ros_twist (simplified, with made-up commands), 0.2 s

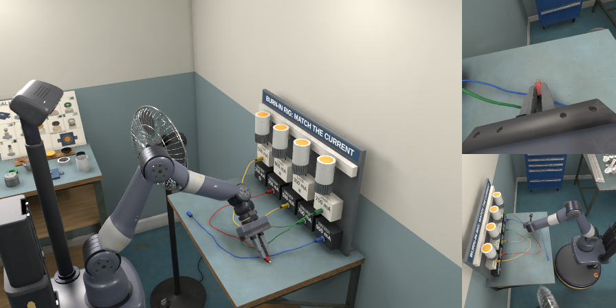R 575 -186 902, 11 -70 -70, -99 -16 0, 12. Base. Camera -15 -1159 1901, 38 80 -47, 90 -43 -1

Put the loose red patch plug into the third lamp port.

twist: {linear: {x: 0.001, y: -0.002, z: 0.066}, angular: {x: 0.00, y: 0.00, z: 0.00}}
gripper: {position: 0.000}
cmd_vel: {linear: {x: 0.000, y: 0.000}, angular: {z: 0.00}}
